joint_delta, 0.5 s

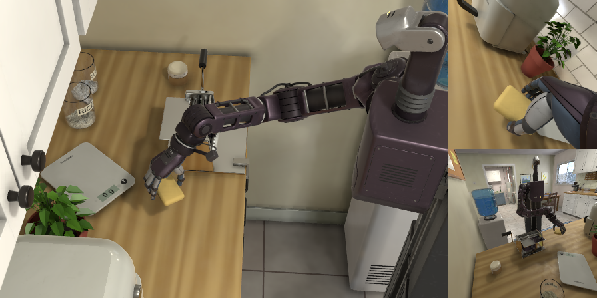R joints 48 17 -50 84 47 -67 -1, 559 17 107, 1 1 -100, 68 73 1, 59, tips 13 7 104, 17 83 105, 3 74 105, -10 75 102, -22 74 92. Torso joints 827. Camera 172 954 1335, 17 -66 -73, -96 -27 2

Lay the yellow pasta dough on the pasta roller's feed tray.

R576607521520547470589485t500503500m500497499r500500500l500501500
